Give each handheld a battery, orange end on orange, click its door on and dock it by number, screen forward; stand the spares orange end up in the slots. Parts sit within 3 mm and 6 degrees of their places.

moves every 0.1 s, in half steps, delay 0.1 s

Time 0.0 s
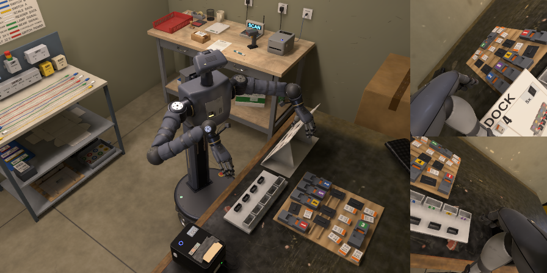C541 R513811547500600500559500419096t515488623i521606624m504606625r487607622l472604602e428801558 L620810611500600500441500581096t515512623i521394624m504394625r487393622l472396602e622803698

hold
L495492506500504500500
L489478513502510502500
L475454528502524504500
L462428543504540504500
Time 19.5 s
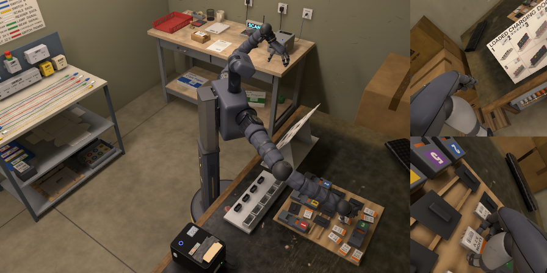C541 R664873510514598490560500580023t515520625i515573625m506543575r490540566l478539559e579797525 L603777740500600500418500557096t515512623i521394624m504394625r487393622l472396602e546788789

Rt500505500i500495500
Rt500502500i500499500
Rt501506499i501493499m500500499r500500499
Rt501512497i501488497m500500497r500500497l501500497
Rt501517496i502483496
Rt501516496m500500497r500500497
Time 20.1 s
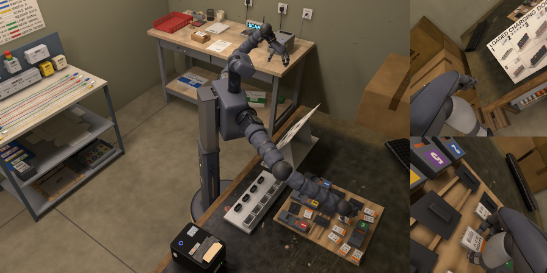C541 R664873510514598490560500580018t515523625i515570626m506543573r490540565l479539559e579797525 L603777740500600500418500557096t515512623i521394624m504394625r487393622l472396602e546788789

Rt501517496i502483496m500500497r500500497l501500498
Rm500500497r500500497l501500498
R500492500m500500497r500500497l500500498
R500482502m500500497r500500497l500500498
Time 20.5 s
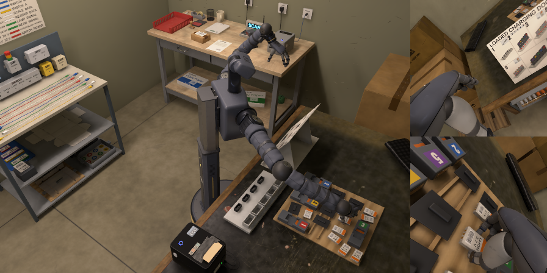C541 R664873511514598490560500580017t515524624i515569626m506543569r490540561l479539555e579797525 L603777740500600500418500557096t515512623i521394624m504394625r487393622l472396602e546788789

R499468514
R493458532t501512497i502488497m500500497r500501497l500501498
R489454557500498498500t501508498i502492498m500500497
R485456579m500501498
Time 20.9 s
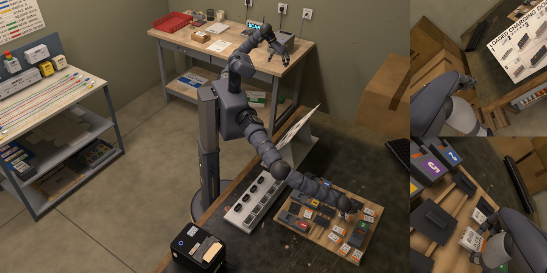C541 R663867514514598490560500580018t515524625i515569626m506543566r491540558l479540553e575794524 L603777740500600500418500557096t515512623i521394624m504394625r487393622l472396602e546788789

R481464599500500500500r499502500l500501499
R480474609r499502500
R478484614l500501500
R477488616
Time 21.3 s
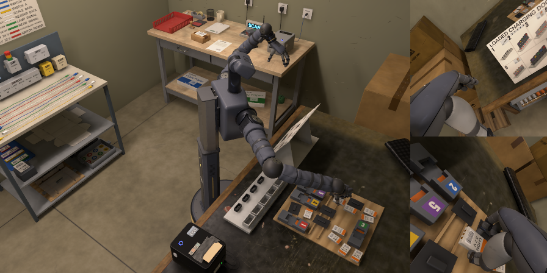C541 R660859533514598489559500581019t515523624i516570625m506544564r490542557l478541552e566787521 L603777740500600500418500557096t515512623i521394624m504394625r487393622l472396602e546788789

R477490616
R477494616
R477498616
R480504615
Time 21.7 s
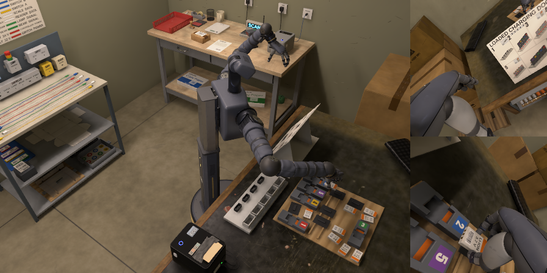C541 R655857558515598489559500581019t515523624i516570625m506544564r490543557l478541552e564784521 L603777740500600500418500557096t515512623i521394624m504394625r487393622l472396602e546788789

R483508603
R484512587
R488510561502500500500
R493506537
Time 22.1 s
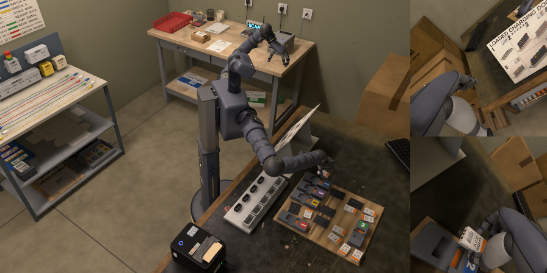C541 R651859580515598489559500581019t515523624i516570625m506544564r490543557l478541552e569787522 L603777740500600500418500557096t515512623i521394624m504394625r487393622l472396602e546788789

R497502516
hold
R500500500
hold
R498500498
